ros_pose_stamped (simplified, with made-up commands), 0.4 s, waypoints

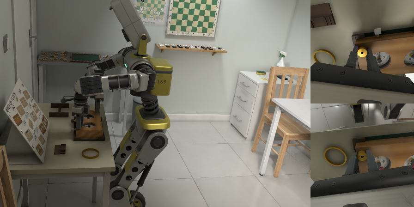R 245 -107 77, 0 0 -100, -13 99 0, 22. L 345 100 77, 0 0 -100, -35 -94 0, 24. Base. Camera 379 1680 854, -24 -90 -37, -97 21 11
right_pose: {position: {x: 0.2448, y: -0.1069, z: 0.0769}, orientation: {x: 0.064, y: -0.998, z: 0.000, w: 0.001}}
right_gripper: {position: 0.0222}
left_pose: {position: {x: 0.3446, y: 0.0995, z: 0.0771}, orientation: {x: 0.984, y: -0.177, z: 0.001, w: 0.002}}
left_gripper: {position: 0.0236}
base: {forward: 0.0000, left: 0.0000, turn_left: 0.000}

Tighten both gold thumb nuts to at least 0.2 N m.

right_pose: {position: {x: 0.2459, y: -0.1069, z: 0.0759}, orientation: {x: -0.339, y: -0.941, z: 0.000, w: 0.001}}
right_gripper: {position: 0.0000}
left_pose: {position: {x: 0.3445, y: 0.0996, z: 0.0763}, orientation: {x: 0.851, y: -0.525, z: 0.000, w: 0.002}}
left_gripper: {position: 0.0000}
base: {forward: 0.0001, left: 0.0000, turn_left: 0.000}
